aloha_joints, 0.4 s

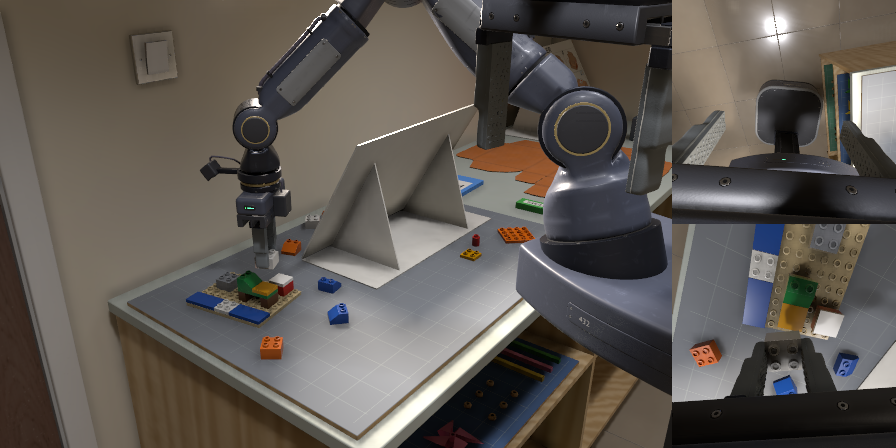R joints 50 35 8 87 -26 47 19, 389 -538 115, 0 1 -100, -72 -69 0, 30. L joints -31 28 -1 68 -17 94 30, 469 72 454, 0 0 -100, 0 -100 0, 110. Torso joints 574. Base. Camera 812 327 577, -50 -77 -39, -83 56 -3
[-0.538, 0.488, -0.023, 1.179, -0.293, 1.647, 0.521, 1.00, 0.864, 0.613, 0.137, 1.526, -0.456, 0.815, 0.329, 0.28, 0.574, 0.000, 0.000, 0.000]

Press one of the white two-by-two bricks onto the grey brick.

[-0.538, 0.487, -0.023, 1.180, -0.293, 1.648, 0.520, 1.00, 0.924, 0.804, 0.122, 1.113, -0.379, 0.985, 0.391, 0.00, 0.574, 0.000, 0.000, 0.000]
